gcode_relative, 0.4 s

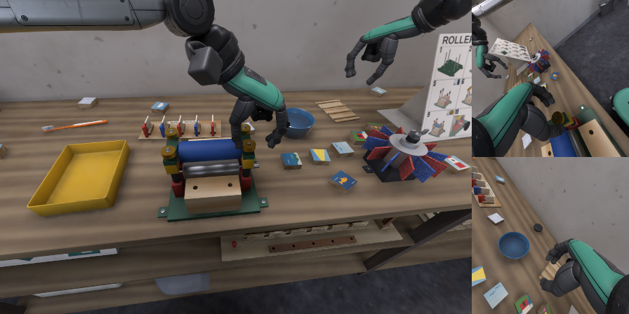R 617 -394 192, 1 1 -100, 91 42 1, 38, tips 15 21 124, 24 73 126, 6 73 125, -10 40 66, -21 39 60. L 437 -88 152, 0 1 -100, -1 100 1, 46, tips 19 -13 125, 23 -75 126, 7 -74 125, -10 -40 66, -22 -39 59. Base. Head -7 36. Camera 161 -10 393, 69 -10 -71, -12 -99 2

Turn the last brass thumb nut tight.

T1 G91 G1 X0.0 Y0.0 Z0.0 A0.0 B0.0 C0.0 S37.9
T2 G91 G1 X-12.7 Y-25.9 Z-0.4 A0.0 B0.0 C0.0 S39.4
T2 M100 (thumb) -2.5 -4.0 -0.7
